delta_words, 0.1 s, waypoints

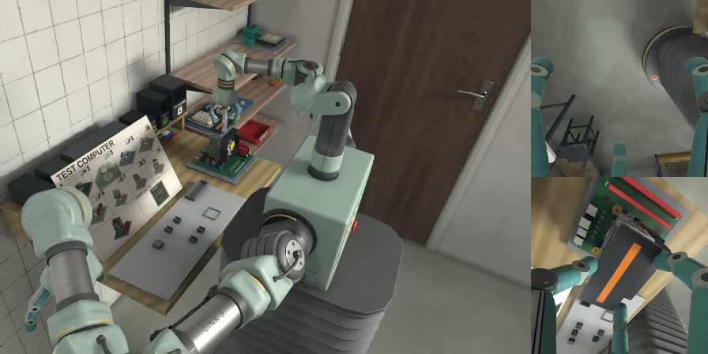R -59 819 1382, 0 100 0, 92 0 -40, 70, tips 0 -35 148, 40 24 147, -40 24 147. L -255 704 473, 0 100 0, 9 0 100, 142, tips 0 82 147, 71 -41 147, -71 -41 147. Base. Camera 1011, 7 60 79, 99 -12 0

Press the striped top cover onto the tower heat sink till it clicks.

R up 1 close 15t500505499i501499500m499499500 L near 1 cw 1 B500500500
